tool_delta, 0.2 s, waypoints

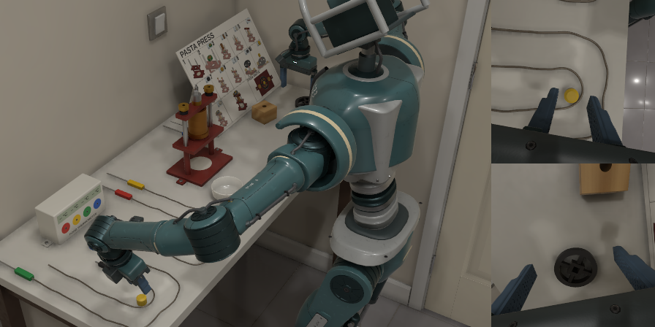R 173 1080 1989, 1 100 1, -80 0 60, 104. L -249 1107 1105, 23 94 25, 75 0 -66, 40. Base. Camera 2021, 0 57 82, 100 0 0

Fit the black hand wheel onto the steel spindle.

R464496522500501467500 L500500500
